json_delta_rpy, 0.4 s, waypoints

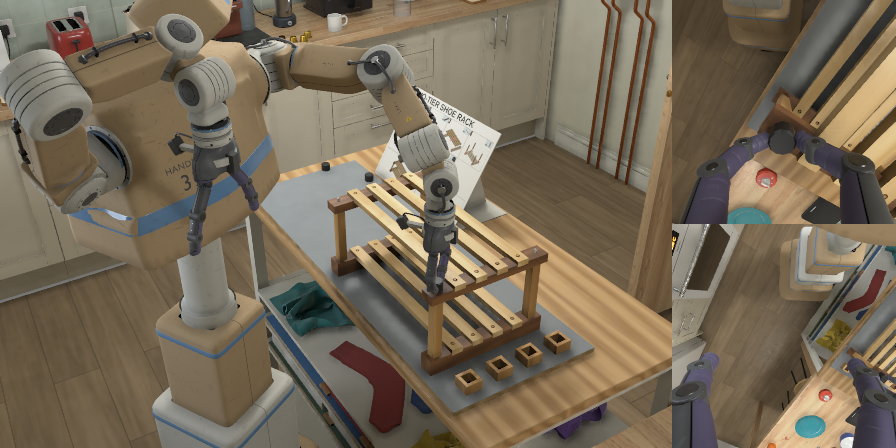R 284 -202 526, 0 0 -100, 0 100 0, 126, tips 0 -74 146, 0 74 147. L 485 166 242, 0 0 -100, -12 99 0, 20, tips 0 17 145, 0 -19 146. Base. Camera 1010 -966 1161, -47 70 -53, 85 53 -5

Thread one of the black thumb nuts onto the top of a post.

{"right": {"position": {"x": 0.2, "y": 0.4, "z": 0.0}, "index": {"index_x": 0.0, "index_y": -0.1, "index_z": 0.0}}, "left": {"position": {"x": 0.9, "y": -0.5, "z": -1.5}, "rotation": {"roll": -0.1, "pitch": 0.0, "yaw": -51.4}, "grip": 0.04, "thumb": {"thumb_x": 0.0, "thumb_y": -31.0, "thumb_z": -17.8}, "index": {"index_x": 0.0, "index_y": 45.3, "index_z": -29.3}}}
